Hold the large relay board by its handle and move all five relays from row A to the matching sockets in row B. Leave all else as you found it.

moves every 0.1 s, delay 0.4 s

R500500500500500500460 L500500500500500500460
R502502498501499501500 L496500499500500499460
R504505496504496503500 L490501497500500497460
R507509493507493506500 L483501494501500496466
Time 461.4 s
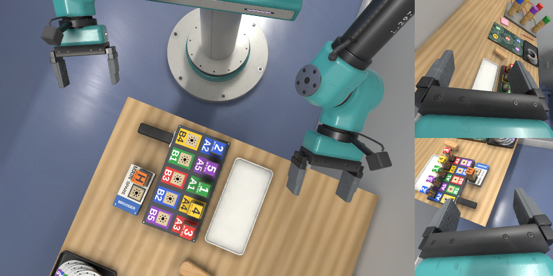C583 R439661300505548412400496492094 L551651243479535409403479514094

R510513491509491508500 L476501492501500494500
R513517488511488508500 L470503491502499493500
R514520487513485508500 L466505490503499492500
R513518488511485507500 L469506491504500493500
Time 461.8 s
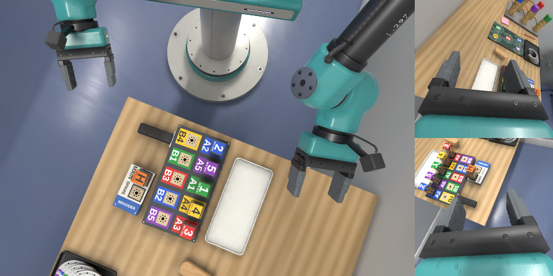C583 R441663298507553415401492486063 L547651242480536409403483514066

R511514491508487504500 L476506493504500495500
R509511493507489503500 L481505494503500496500
R507511494506490503500 L482505495503500496500
R510514491507487501500 L479508494504501495500
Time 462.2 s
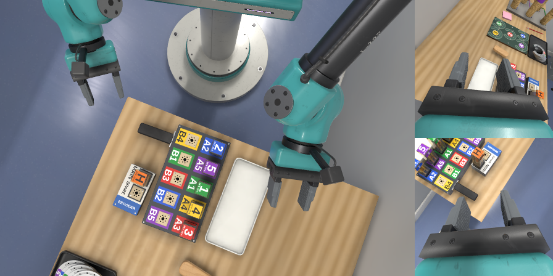C583 R447671293516567428408484465054 L533653238485541410401493513050

R514519489508482500500 L472511492506501494500
R515522488508478499500 L468516490508501494500
R515522489507476497500 L467518491510502495500
R514521489505476494500 L470521492510503496500
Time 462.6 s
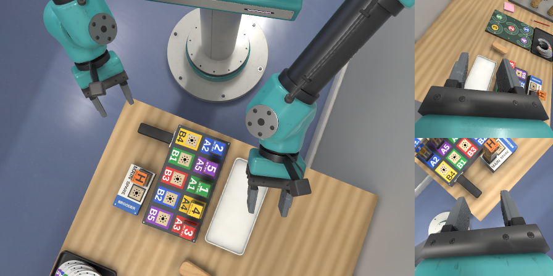C583 R451677290525575439416485448054 L525656236488547412401499513050

R513520490502477492500 L471523492511504496500
R511518492500480491500 L473525492511505497500
R510516493498482490500 L475527493511506498500
R507512495498487491500 L477529495511507499500
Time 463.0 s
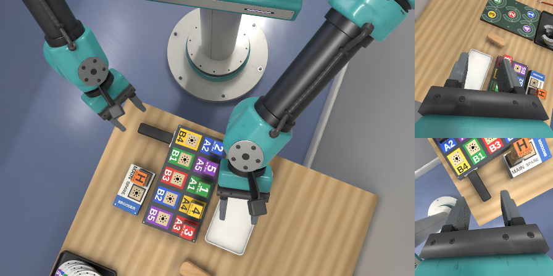C583 R457687285546579459439494421054 L511664232491559420401505515050

R504508496498491493500 L478531495512507500500
R503504498498495496500 L482530495511506500500
R501502499499498498500 L485527496509506501500
L490521498506505501500
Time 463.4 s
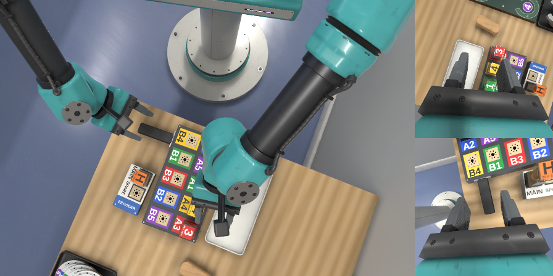C583 R462694282565571472461500408054 L499675229487572432403506524050

L494517499505504501500
L496510500
L499504499
L500501500
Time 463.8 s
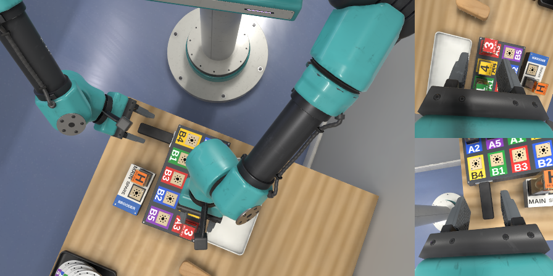C583 R462695281569568474465500406054 L493686227482580443405502533050

hold
hold
R500505501
R499513501
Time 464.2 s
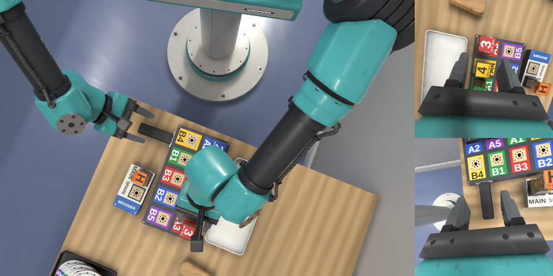C583 R462694281569568474465500406054 L492689227480582446406500535050

R500521501 L499505501501500500500
R502527501500500500492 L497513504
R503529500 L497521504
R504529498 L498526502
R505526498 L500527500
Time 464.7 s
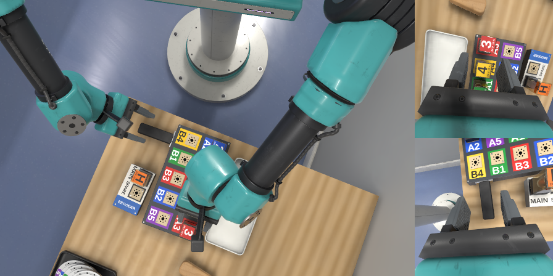C583 R462698282569568474465500406054 L492689227480582446406500534050

R504521499 L500525500
R502512499 L500516500
R501505499
hold
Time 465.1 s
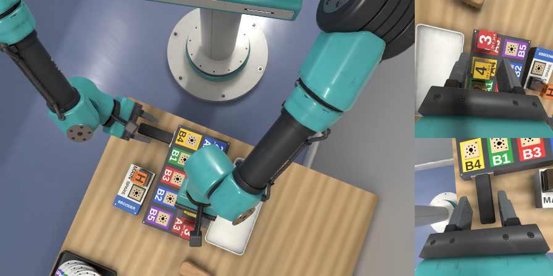C583 R464711281569568475465500406046 L491699228480582446406500535050

R500500500500500500460
R500500500500500500460
R500500500500500500460
R500500500500500500464
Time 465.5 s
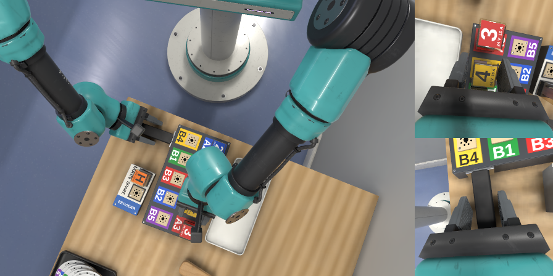C583 R465715281569568474465500406046 L491705228480582446406500535050

hold
hold
hold
hold
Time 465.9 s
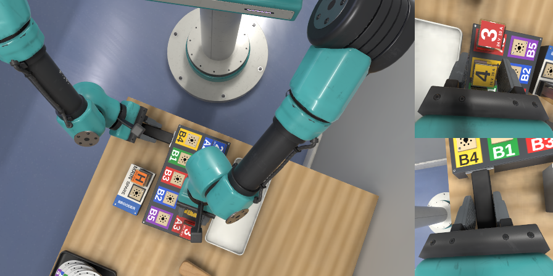C583 R465715281569568474465500406030 L491704228480582446406500535050

L500500500500500500460
L500500500500500500460
L500500500500500500460
L500500500500500500463
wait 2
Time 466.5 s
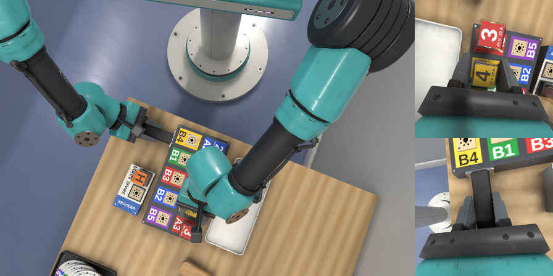C583 R465715281569568475465500406030 L491704228480582446406500535037

R500500500501500500500 L500500500500500501500
R500500501502500500500 L501497500501500503500
R500500501504500500500 L501495500
L499495501498500495500
R499500501503500500500 L496495501496500490500
L499495500500501499500
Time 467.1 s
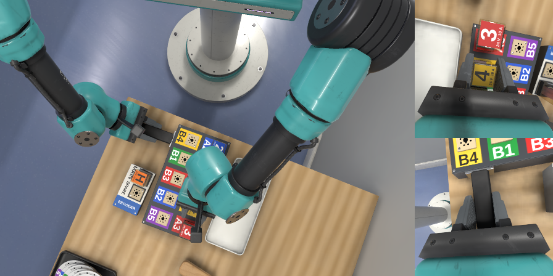C583 R465715281569568475465500406030 L491704228479582447406499535035

L503495499503500508500
L502496500499500501500
L497495501496501492500
R500500501 L499495500500500499500
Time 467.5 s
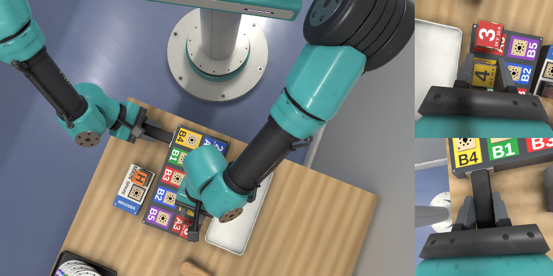C583 R465715281569568476465502406030 L490704229484582445406505535035

L504496499503500508500
R501500500 L502496500500500501500
L497496501496500492500
L499496501499500499500
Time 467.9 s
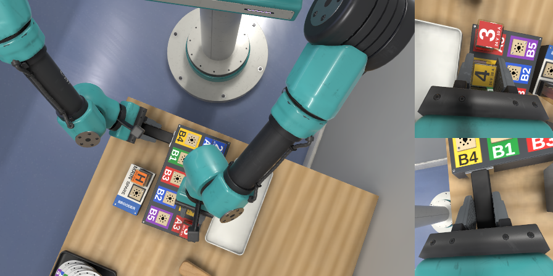C583 R465715281569568476465502406030 L490704229484582445406505535035

L504496499503500508500
L501496500500500500500
L497497501497500492500
L499496501500500499500
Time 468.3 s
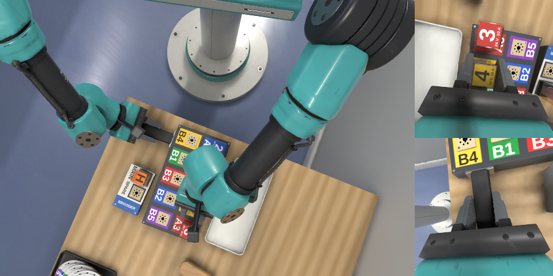C583 R465715281569569476465502406030 L490703229484582445406505535035

L504496499503500508500
L501496500499500500500
L497497501496500492500
L499496501500500499500
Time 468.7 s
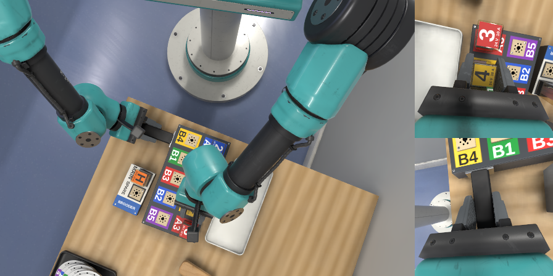C583 R465715281569569476465502406030 L490703229484582445406505535035

L504497499503500508500
L501497500500500501500
L497497501496500492500
L499497501499500499500
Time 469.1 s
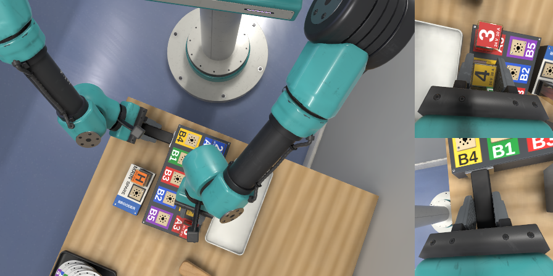C583 R465715281569569476465502406030 L490703229484582445406505535035

L504498499503500508500
L502501500501500501500
L498501501497500491500
L499501501500500498500
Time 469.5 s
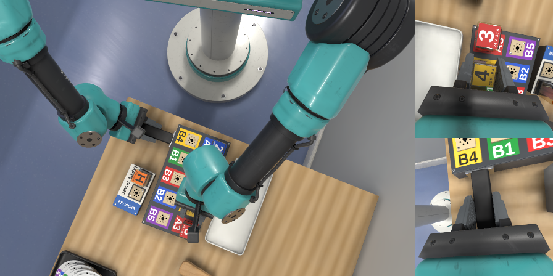C583 R465715281568570476465502406030 L490702229484582445406505535035

L503501499503500508500
L501501500500500501500
L497500501497500491500
L498499501498500496500
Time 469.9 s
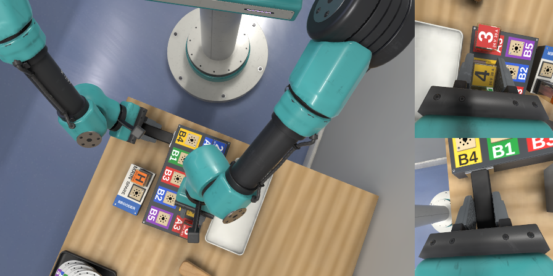C583 R465715281568569476465502406030 L490701229484582445407506535035

L502499499502500505500
L503500499502500506500
hold
hold
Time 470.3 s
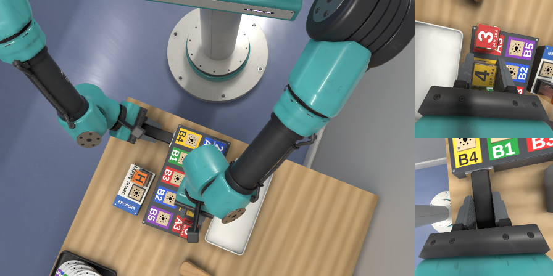C583 R465715281568569477465502406030 L490701229485582445407506535035

L500500500
L500498500
L499495500
L494488502
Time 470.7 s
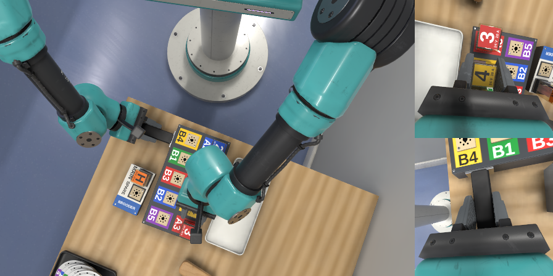C583 R465715281568569477465502406030 L491701228480582446406500535035

L488484506
L476486513
L468492520
L475498530
L489500538
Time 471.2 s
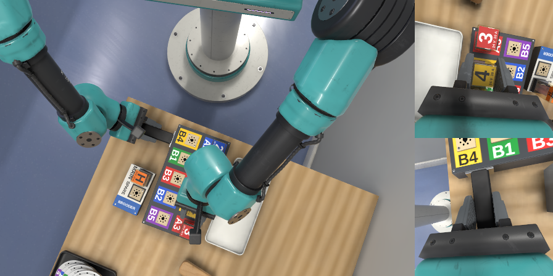C583 R465715281568569477465502406030 L489698229480582446406500535035

L501499544501500500500
L510500546
L515501547
L516502547
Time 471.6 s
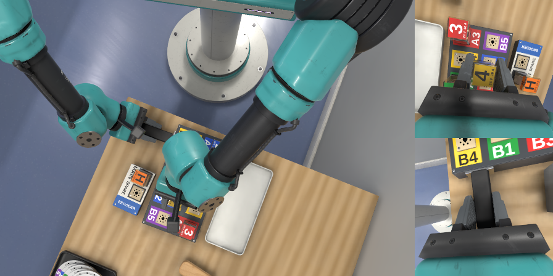C583 R465715281568569477465502406030 L479695239480582446406500535035

L516504543
L513508535
L509511525
L506511515
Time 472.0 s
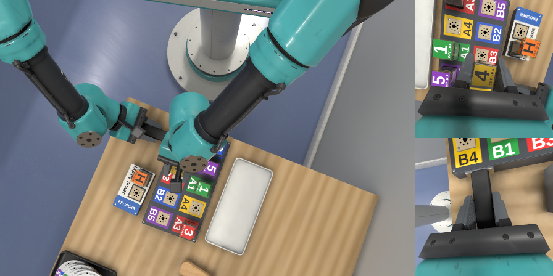C583 R465715281568569477465502406030 L483695259480582447406499535035

L503507507
hold
hold
hold
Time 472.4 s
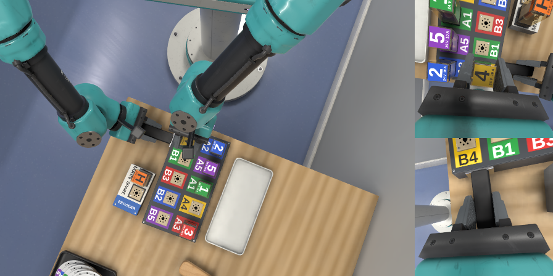C583 R465715281568569477465502406030 L487698272480582447406499535035

L500501500
L500502500499500499500
L500504500
L500505500
L500505500
